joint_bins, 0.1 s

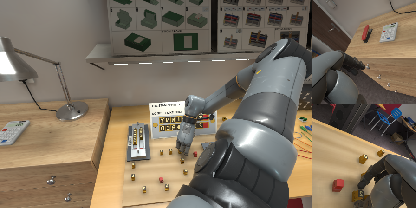R joints 20 115 -81 99 -26 62 28, 252 -472 909, 0 0 -100, -24 97 0, 10, tips 17 28 123, 25 65 125, 6 44 75, -13 40 67. L joints 42 56 -21 124 51 -99 50, 569 208 1183, 0 0 -100, -100 0 0, 96, tips 17 13 122, 29 -106 123, 6 -107 125, -18 -107 121. Torso joints 726. Base. Head -51 38. Camera 105 -67 1494, 50 -62 -61, -78 -63 0

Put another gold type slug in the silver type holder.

128 128 128 128 128 128 128 9 128 130 128 128 126 128 128 128 128 128 128 128 128 128 128 128 128 128 128 255 128 128 128 128 128 128 128 128 128 128 128 128 128 128 128 128 128 128
